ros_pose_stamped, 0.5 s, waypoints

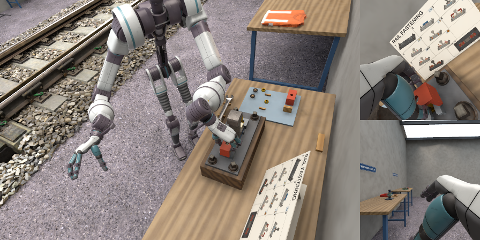R 613 -669 274, 77 -22 -60, 21 -79 57, 119, tips 21 -14 152, 30 130 154, 6 130 155. L 790 -49 203, -11 15 -98, -83 -57 0, 42, tips 21 -26 153, 30 -89 155, 6 -89 154. Base. Camera 1362 -418 1112, -67 20 -71, 44 88 -17
right_pose: {position: {x: 0.6132, y: -0.6694, z: 0.2735}, orientation: {x: 0.865, y: 0.226, z: 0.385, w: 0.230}}
right_gripper: {position: 0.1190}
right_thumb: {thumb_x: 0.0214, thumb_y: -0.0136, thumb_z: 0.1519}
right_index: {index_x: 0.0299, index_y: 0.1296, index_z: 0.1536}
right_middle: {middle_x: 0.0058, middle_y: 0.1303, middle_z: 0.1545}
left_pose: {position: {x: 0.7901, y: -0.0495, z: 0.2034}, orientation: {x: -0.881, y: 0.464, z: 0.082, w: 0.042}}
left_gripper: {position: 0.0422}
left_thumb: {thumb_x: 0.0215, thumb_y: -0.0260, thumb_z: 0.1529}
left_index: {index_x: 0.0303, index_y: -0.0885, index_z: 0.1545}
left_middle: {middle_x: 0.0060, middle_y: -0.0886, middle_z: 0.1545}
base: {forward: 0.0000, left: 0.0000, turn_left: 0.000}

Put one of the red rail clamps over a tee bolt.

right_pose: {position: {x: 0.6127, y: -0.6696, z: 0.2741}, orientation: {x: 0.865, y: 0.226, z: 0.385, w: 0.230}}
right_thumb: {thumb_x: 0.0212, thumb_y: -0.0135, thumb_z: 0.1519}
right_index: {index_x: 0.0300, index_y: 0.1295, index_z: 0.1536}
right_middle: {middle_x: 0.0057, middle_y: 0.1302, middle_z: 0.1545}
left_pose: {position: {x: 0.7906, y: -0.0492, z: 0.1816}, orientation: {x: -0.882, y: 0.461, z: 0.083, w: 0.046}}
left_gripper: {position: 0.0276}
left_thumb: {thumb_x: 0.0226, thumb_y: -0.0509, thumb_z: 0.1469}
left_index: {index_x: 0.0295, index_y: -0.0724, index_z: 0.1512}
left_middle: {middle_x: 0.0058, middle_y: -0.0802, middle_z: 0.1520}
